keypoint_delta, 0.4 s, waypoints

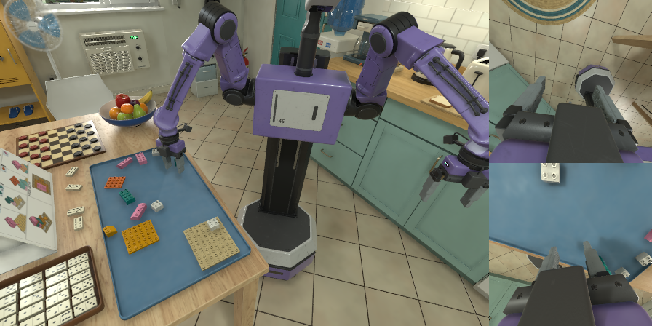R -248 624 755, 0 100 -1, -90 1 43, 49. L 558 479 477, 0 100 0, -98 0 18, 94. Base. Camera 720, 2 62 78, 100 -3 0

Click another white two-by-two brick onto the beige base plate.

R458501640474500474524499531 L500501501501500499501499499 B500500500
